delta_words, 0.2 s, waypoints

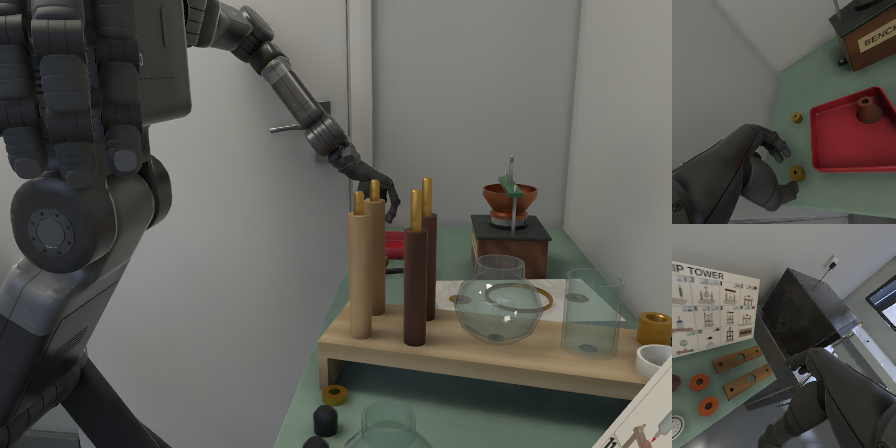R -112 28 279, 0 100 0, 36 0 -93, 96, tips 15 -12 123, 21 106 124, 4 106 125, -13 107 122, -28 104 102. L 86 331 1254, 3 100 5, -96 4 -28, 34, tips 15 -22 124, 24 -71 125, 6 -71 125, -10 -41 66, -21 -39 60. Base. Camera 377, -1 26 96, 100 3 0

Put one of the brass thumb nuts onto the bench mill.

R right 1 tipaway 0 L down 6 tipaway 0 close 1t500500500i500501500m500501500r500500499l500500500 B500500500
